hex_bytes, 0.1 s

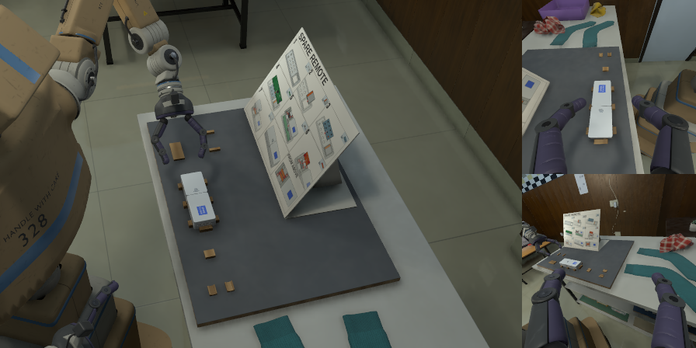R -161 945 541, 66 31 68, 65 21 -73, 126, tips 0 -74 146, 0 74 147. L -128 1058 1054, 24 58 -78, -96 0 -30, 68, tips 0 43 146, 0 -42 146. Base. Camera 2006, 4 73 69, 100 -5 0

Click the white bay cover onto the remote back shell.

80080080080080080000080080080080080080082A8157E5800800800755800800800800800800800800800
